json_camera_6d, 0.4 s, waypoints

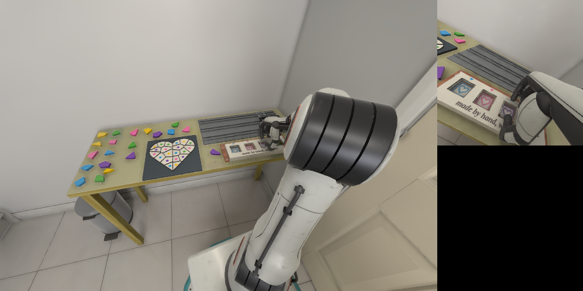R 231 -14 827, -17 73 67, -21 -69 70, 24, tips 24 35 155, 24 99 156, 9 63 97, -14 58 86, -30 57 78. Base. Camera 603, 0 -72 -69
{"arm": {"position": [0.231, -0.014, 0.827], "rotation": [-0.963, 0.017, -0.270, -0.207, -0.688, 0.696], "gripper": 0.024, "thumb": [0.024, 0.035, 0.155], "index": [0.024, 0.099, 0.156], "middle": [0.009, 0.063, 0.097], "ring": [-0.014, 0.058, 0.086], "little": [-0.030, 0.057, 0.078]}, "base": [0.000, 0.000, 0.000]}

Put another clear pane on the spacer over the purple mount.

{"arm": {"position": [0.231, -0.011, 0.828], "rotation": [-0.962, 0.016, -0.273, -0.211, -0.680, 0.702], "gripper": 0.009, "thumb": [0.024, 0.038, 0.154], "index": [0.024, 0.096, 0.155], "middle": [0.009, 0.063, 0.097], "ring": [-0.014, 0.058, 0.087], "little": [-0.029, 0.057, 0.078]}, "base": [0.000, 0.000, 0.000]}
